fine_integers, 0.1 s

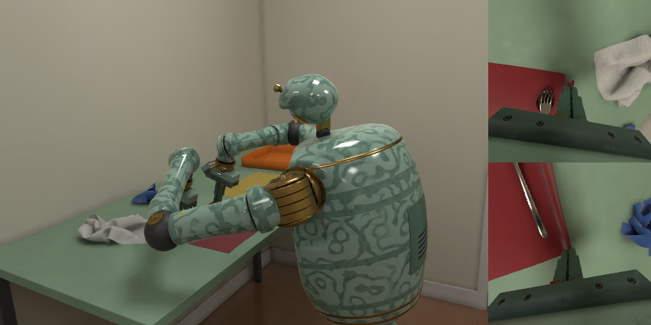R 575 -128 55, 30 -2 -95, 95 0 30, 2. L 575 110 53, 28 0 -96, 96 0 28, 2. Base. Camera -292 1060 548, 52 -82 -24, -85 -52 -5
57492,-12811,5454,20545,20471,2954,177,57455,11003,5326,20653,20713,3054,175,0,0,0

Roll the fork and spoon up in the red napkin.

56395,-12822,5529,20103,20018,3712,0,56294,11018,5357,20197,20228,3873,0,-2,5,-1
